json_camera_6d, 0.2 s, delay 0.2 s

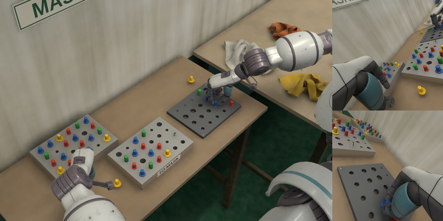R 209 -39 1670, -8 69 72, -98 -19 8, 0, tips 22 44 154, 24 73 155, 8 54 90. L -252 208 1302, -5 51 86, 12 86 -50, 11, tips 21 -36 153, 23 -80 155, 9 -54 93. Base. Camera 2031, 1 -69 -72
{"right": {"position": [0.209, -0.039, 1.670], "rotation": [-0.193, 0.702, -0.686, -0.978, -0.193, 0.078], "gripper": 0.000, "thumb": [0.022, 0.044, 0.154], "index": [0.024, 0.073, 0.155], "middle": [0.008, 0.054, 0.090]}, "left": {"position": [-0.252, 0.208, 1.302], "rotation": [0.991, -0.083, 0.103, 0.123, 0.858, -0.498], "gripper": 0.011, "thumb": [0.021, -0.036, 0.153], "index": [0.023, -0.080, 0.155], "middle": [0.009, -0.054, 0.093]}, "base": [0.000, 0.000, 0.000]}

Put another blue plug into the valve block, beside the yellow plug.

{"right": {"position": [0.210, -0.044, 1.664], "rotation": [-0.193, 0.702, -0.686, -0.978, -0.193, 0.078], "gripper": 0.000, "thumb": [0.022, 0.051, 0.152], "index": [0.025, 0.065, 0.154], "middle": [0.008, 0.054, 0.084]}, "left": {"position": [-0.252, 0.208, 1.302], "rotation": [0.991, -0.083, 0.103, 0.123, 0.858, -0.498], "gripper": 0.011, "thumb": [0.021, -0.036, 0.153], "index": [0.023, -0.080, 0.154], "middle": [0.008, -0.054, 0.093]}, "base": [0.000, 0.000, 0.000]}
